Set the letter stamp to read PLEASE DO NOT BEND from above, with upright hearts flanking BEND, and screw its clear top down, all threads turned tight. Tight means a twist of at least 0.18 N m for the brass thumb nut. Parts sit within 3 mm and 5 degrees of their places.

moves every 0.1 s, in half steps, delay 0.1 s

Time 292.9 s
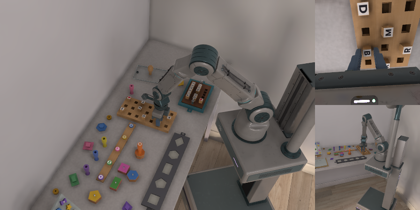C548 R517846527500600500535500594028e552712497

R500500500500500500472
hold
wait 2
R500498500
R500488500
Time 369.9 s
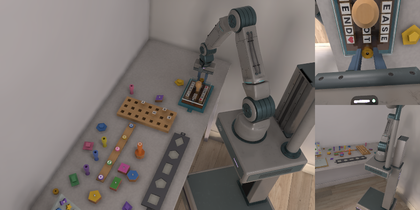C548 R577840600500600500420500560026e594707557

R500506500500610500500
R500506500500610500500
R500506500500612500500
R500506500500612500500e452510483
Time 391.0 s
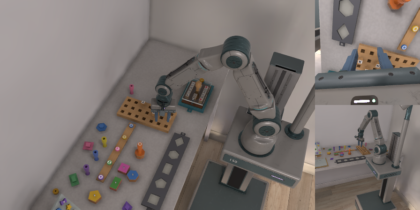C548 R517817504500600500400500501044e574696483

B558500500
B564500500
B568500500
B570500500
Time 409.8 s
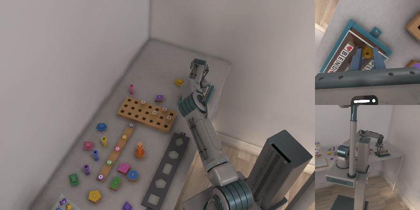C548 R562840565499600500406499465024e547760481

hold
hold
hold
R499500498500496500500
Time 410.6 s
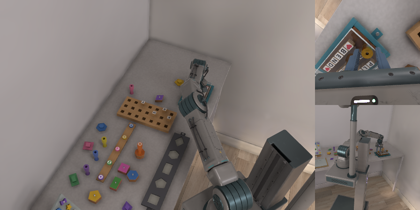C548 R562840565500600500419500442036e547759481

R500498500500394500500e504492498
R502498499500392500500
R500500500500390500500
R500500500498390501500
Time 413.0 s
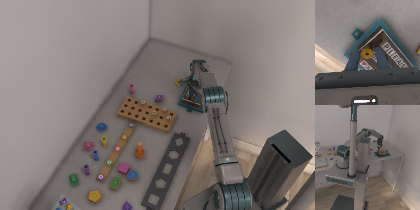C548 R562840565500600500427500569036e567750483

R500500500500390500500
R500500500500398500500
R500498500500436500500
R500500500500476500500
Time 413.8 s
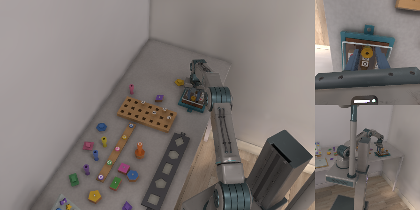C548 R562840565500600500401500517035e570749483

hold
hold
R499500498500504500500
R499502498500516500500
R500504500500534500500
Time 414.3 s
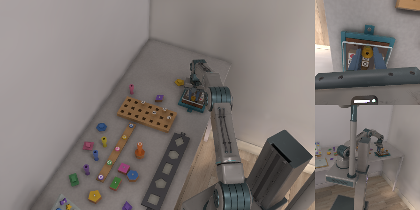C548 R562840565500600500402500521026e570749483

R500504500500566500500e482504499
R500504500500594500500
R500504500500608500500
R500504500502610499500
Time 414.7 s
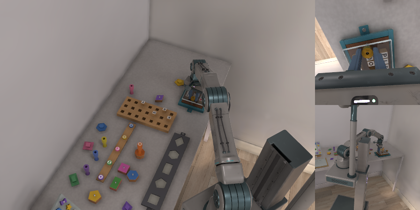C548 R562840565500600500424500566026e566750483

R498504501502610499500
R498504501502612499500
R498504501500612500500
R498502501500610500500
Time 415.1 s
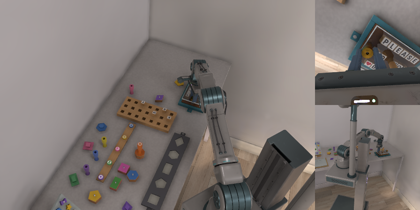C548 R562840565500600500495500600026e563750483

R498502501502610499500
R498502501502612499500
R498502501502612499500
R498502501502610499500
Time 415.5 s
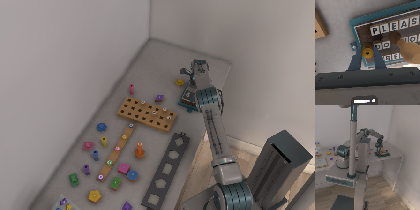C548 R562840565500600500568501573026e559751482

R498502501502610499500
R499502503501610497500
R499502503501610497500
R499502503502610499500
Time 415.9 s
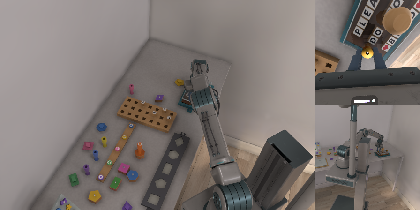C548 R562840565500600500600500502026e556753482

R499502503502610499500e477512496
R501502502502610499500
R500502500501610497500
R500502500499610498500
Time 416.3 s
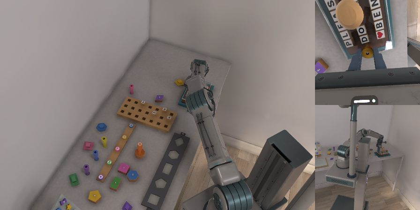C548 R562840565499600500571500429026e552755482

R500502500500610500500
R500502500502610499500
R500502500499610498500
R500502500499610498500
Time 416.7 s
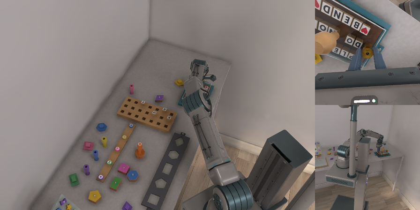C548 R562840565500600500498500400026e549757481

R500502500500610500500
R500502500500610500500
R500500500500610500500
R499500498501604497500e485514500
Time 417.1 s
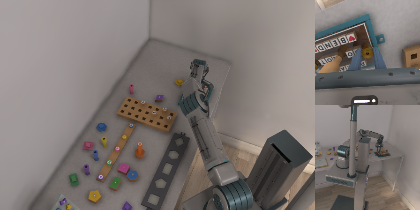C548 R562840565499600500427499432026e548759481

R499500498499566498500
R500500500500526500500
hold
hold
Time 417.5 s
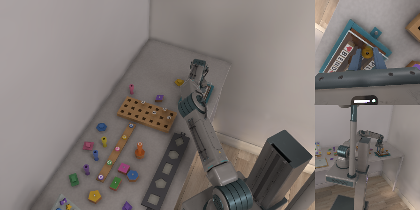C548 R562840565500600500406500466026e547761481

R500500500502498499510
hold
R500500500500500500500
hold
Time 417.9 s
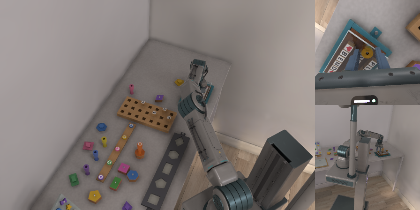C548 R561840565500600500406500465036e546760481

R502500499500498500500
R500498500500484500500
R499498498500466500500
R500498500500434500500
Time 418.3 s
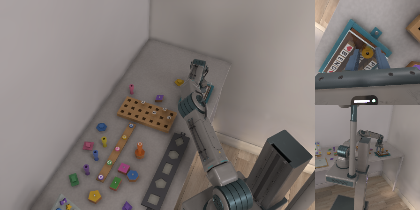C548 R562840565500600500409500458036e546760481

R500498500500406500500
R500498500498392501500
R500500500498390501500
R500500500500390500500e506494504
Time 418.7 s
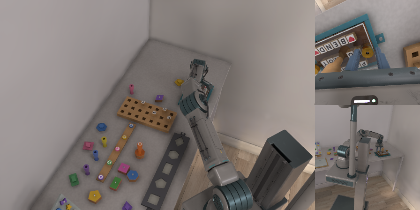C548 R562840565500600500455500410036e549758481

R500500500501390502500
R499500498498390501500
R502500499498390501500
R500500500500390500500
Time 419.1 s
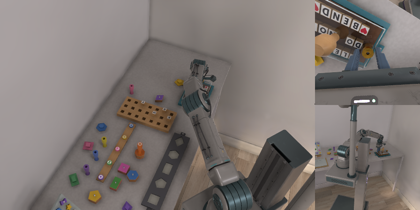C548 R562840565500600500533500406036e551756482

R500498500500390500500
R499498498500390500500
R500500500498390501500
R500500500498390501500
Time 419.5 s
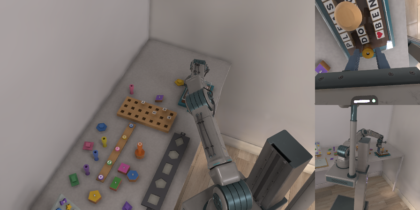C548 R562840565500600500591500459036e554753482

R500500500498390501500
R502500499500392500500
R500500500500390500500e509494501
R500498500500390500500
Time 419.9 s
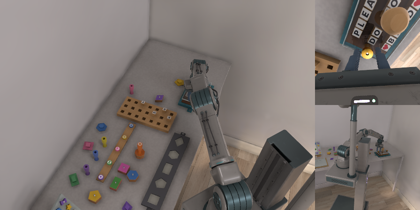C548 R562840565500600500593500536036e557752482

R500500500498390501500
R500500500498390501500
R500500500500390500500
R500500500500390500500
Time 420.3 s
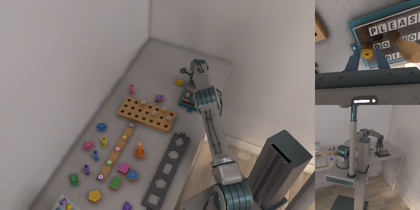C548 R562840565500600500538500592036e561751483

R500500500500390500500
R502500499501390502500
R499498498499390503500
R501498497498390501500
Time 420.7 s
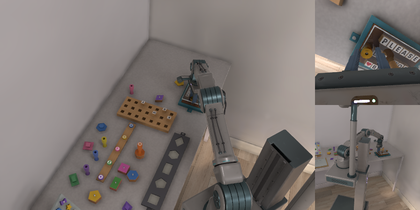C548 R562840565500600500460500592036e565749483

R500500500500390500500
R500500500500392500500
R500500500500398500500
R500502500500434500500
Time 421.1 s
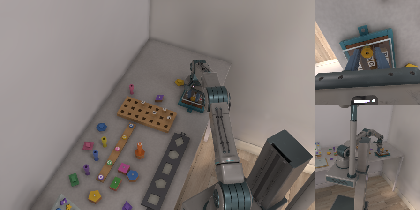C548 R562840565500600500407500536036e569749483

hold
hold
hold
R500498500500500500464
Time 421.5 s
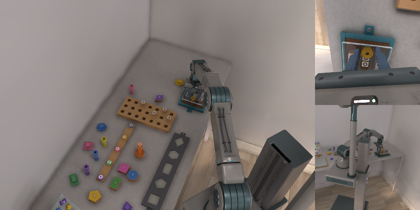C548 R562840565500600500401500517036e570749483

hold
hold
hold
R500500500500508500500
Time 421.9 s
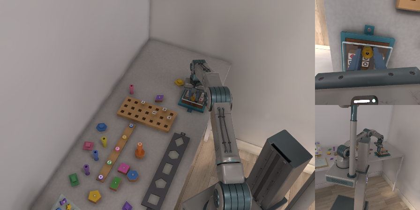C548 R562840565500600500401500517026e570749483

R500502500500524500500
R500504500500550500500
R500504500500582500500
R500504500500602500500
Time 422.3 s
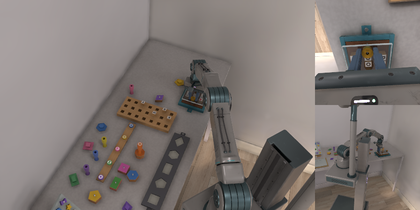C548 R562840565500600500413500550026e568750483

R500504500502610499500
R500504500502610499500e471504499
R498504501500610500500
R498504501500612500500
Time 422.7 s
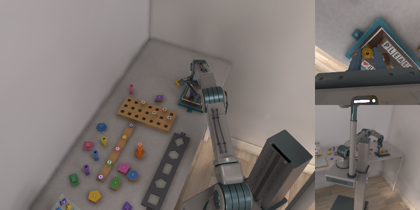C548 R562840565500600500484500599026e564750483

R498504501502612499500
R498504501501610497500
R498504501500610500500
R498504501502612499500
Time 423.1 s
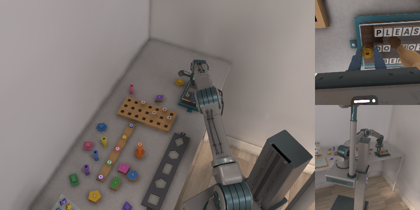C548 R562840565500600500560500580026e560751483

R498504501502612499500
R498504501500610500500
R498504501500610500500
R498502501500612500500
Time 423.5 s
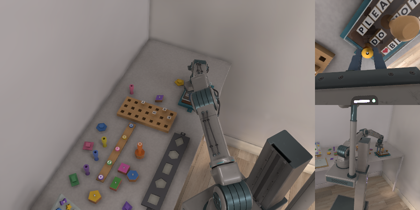C548 R562840565499600500598501522026e556753482

R498502501501612497500
R498502501501610497500
R500502500500610500500
R500502500500610500500
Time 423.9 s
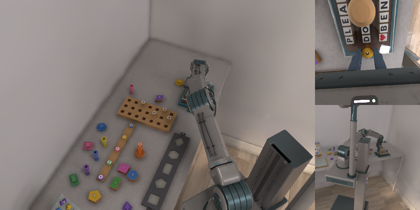C548 R562840565500600500583500445026e553754482

R500502500500610500500
R500502500500610500500
R500502500499610498500
R500502500501610497500e480516498
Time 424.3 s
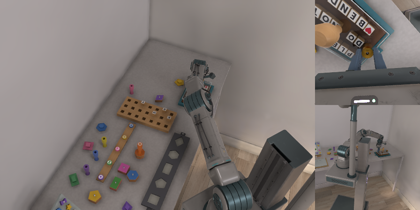C548 R562840565500600500508500400026e551756482

R500502500501610497500
R500502500500610500500
R500502500502610499500
R500502500502610499500
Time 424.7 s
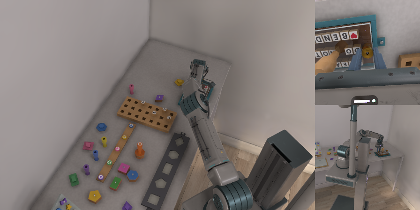C548 R562841565500600500434500425026e548759481

R500502500502612499500
R500502500500588500500
R500502500500544500500
hold
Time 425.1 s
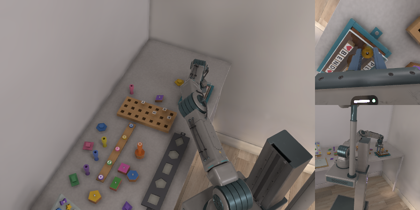C548 R562841565499600500406499465026e547760481

hold
R499502498500500500511
hold
hold
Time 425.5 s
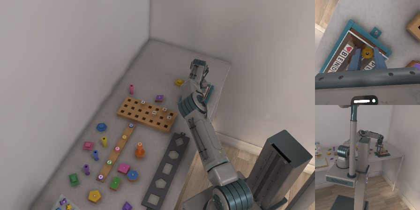C548 R562841565499600500406499466037e547760481

hold
R500498500500496500500
R500498500500484500500
R500496500500466500500
R502496499500434500500
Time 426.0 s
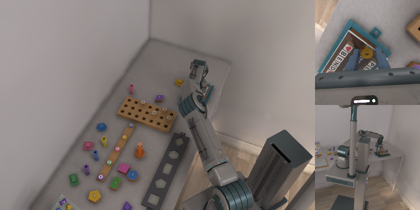C548 R561841565499600500409499458037e547760481

R502498499500406500500e503496501
R500500500500394500500
R500500500500390500500
R501498502500390500500
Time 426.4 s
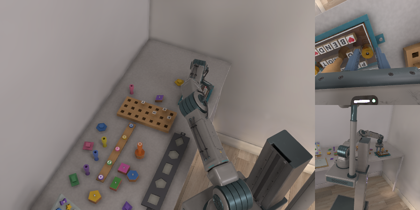C548 R561841565500600500455500411037e548758481

R502500499500390500500
R500500500498390501500
R500498500498390501500
R500500500500390500500
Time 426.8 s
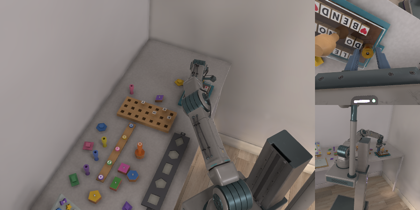C548 R562840565500600500542500409037e551756482

R499500498500390500500
R499500498498390501500
R500498500498390501500
R500500500500390500500e510494504
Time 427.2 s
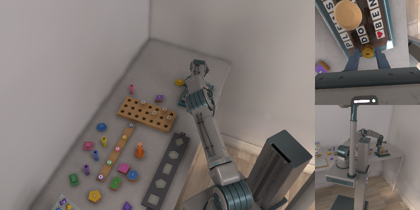C548 R562840565500600500591500458037e554754482

R500500500500390500500
R500500500498390501500
R503498501498390501500
R500500500501390502500
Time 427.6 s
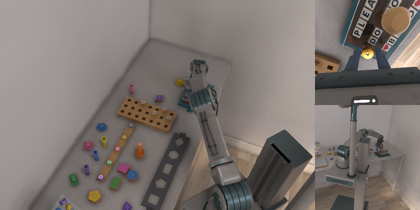C548 R562840565500600500593500536037e557752482

R500500500501390502500
R499500498500390500500
R500500500500390500500
R500500500500390500500
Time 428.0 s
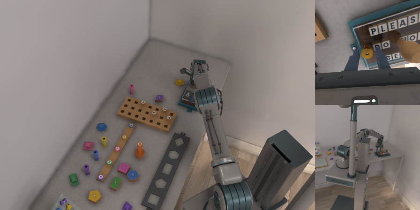C548 R562840565500600500538500592037e561751483

R502500499500390500500
R500500500500390500500
R499498498500390500500e512496502
R500500500500390500500
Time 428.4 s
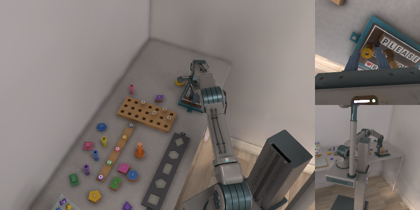C548 R562840565500600500451500587037e565750483

R500500500500390500500
R500500500498392501500
R500500500500398500500
R500500500500434500500
